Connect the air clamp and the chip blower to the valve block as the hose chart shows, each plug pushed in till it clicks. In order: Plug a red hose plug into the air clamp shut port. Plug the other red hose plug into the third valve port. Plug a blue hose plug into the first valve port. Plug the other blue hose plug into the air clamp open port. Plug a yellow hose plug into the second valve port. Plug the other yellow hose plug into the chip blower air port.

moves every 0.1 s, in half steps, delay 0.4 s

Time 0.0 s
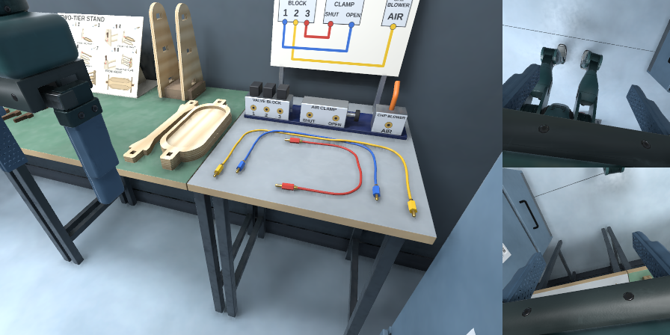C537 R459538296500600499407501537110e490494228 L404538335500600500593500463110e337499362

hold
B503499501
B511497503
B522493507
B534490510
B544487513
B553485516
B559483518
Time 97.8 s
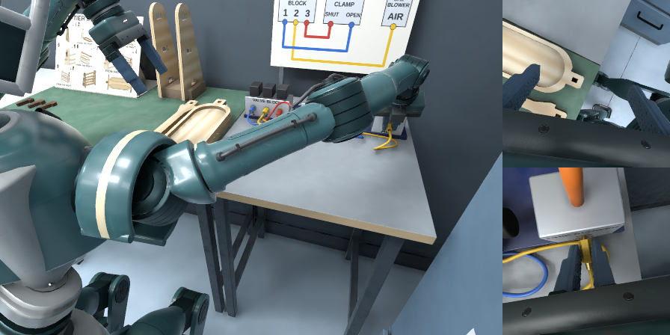C537 R600598425522588542596489473014e536546348 L449550394544590496491500400110e366540421

R497502514
R498502508
R500502498
R500502492
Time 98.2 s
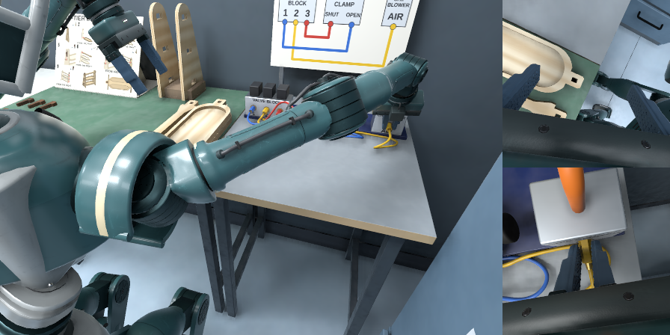C537 R601598426523588541595489472014e535547351 L449550393544590496491500400110e366540421

R498502492
R498502494
R498502494
hold
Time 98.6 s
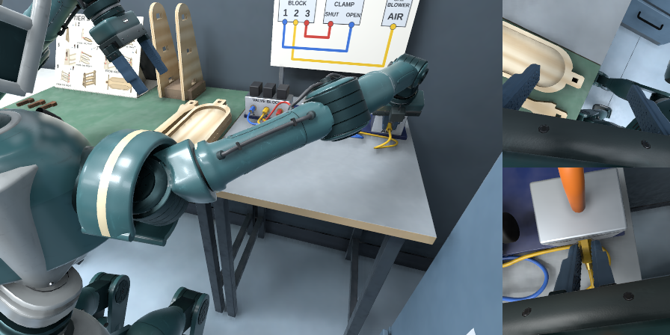C537 R601598426522588543596489473014e535546349 L449550394544590496492500400110e366540421

R498502494498500502516
R498502496
R500500502
R500500504
hold
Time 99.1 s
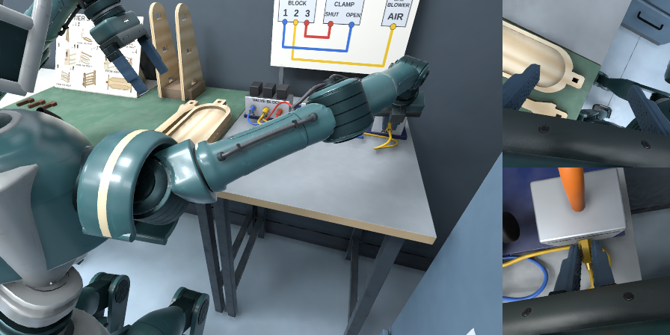C537 R601598426522587544596489473014e536546348 L449550394544590496492500400110e366540421

hold
R498486494
R495472486
R490448467
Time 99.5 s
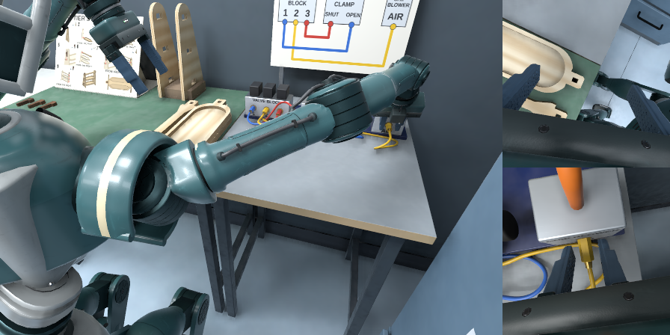C537 R601598425522588543596489473030e536547348 L449550394544590496491500400110e366540421

R487430453
R483420441
R481422437e504482426
R483432439
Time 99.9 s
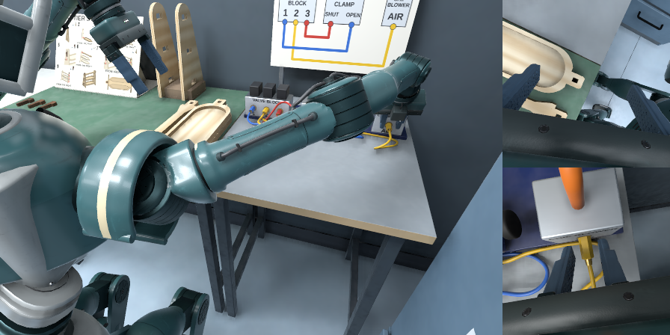C537 R600595424522588543596489473030e536545346 L449550394544590496491500400110e366540421

R485442445
R488458459
R493476474
R499492488
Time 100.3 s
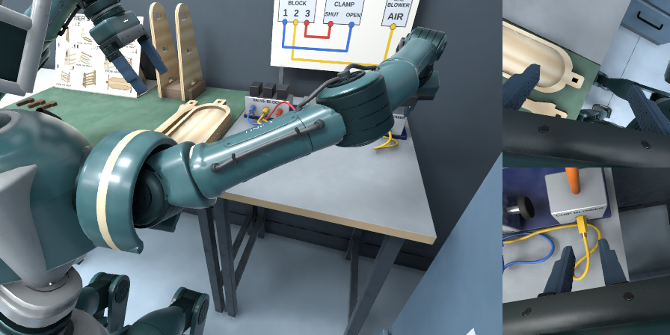C537 R597580413522587543596489473030e536539332 L449550394544590496491500400110e366540421

hold
hold
hold
hold
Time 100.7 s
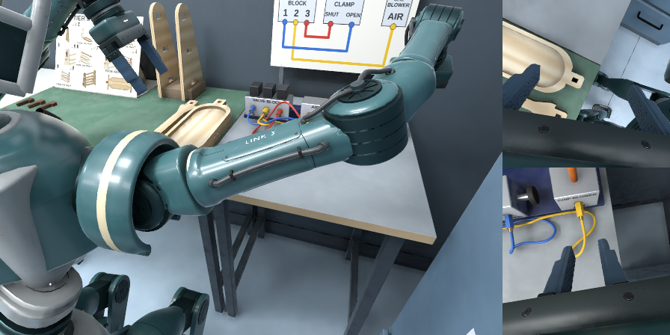C537 R594571404522587543596489473030e536539323 L449550394544590496491500400110e366540421

hold
hold
hold
hold
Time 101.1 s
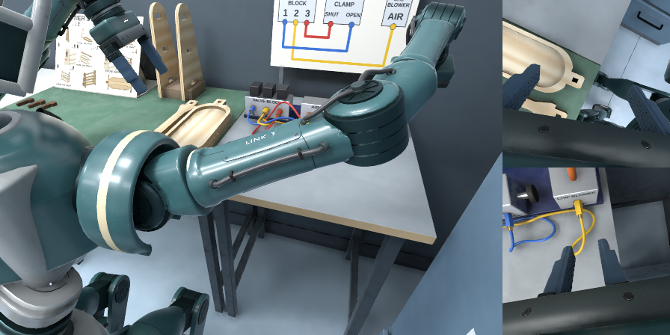C537 R594571404522588543596490473030e536538323 L449550394544590496491500400110e366540421

hold
hold
hold
hold
